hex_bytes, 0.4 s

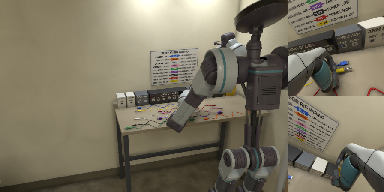R 627 457 1973, -1 100 0, -9 0 100, 11, tips 24 36 133, 26 80 135, 8 54 93. L 405 818 1881, 21 97 13, 52 0 -85, 0, tips 23 -46 133, 29 -65 135, 9 -55 79. Base. Camera 817, -1 36 93, 100 2 0

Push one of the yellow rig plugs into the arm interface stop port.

800800800800800800E8D800800800800800800800800800800800800800800800FFF800800800800800800800800800800800800
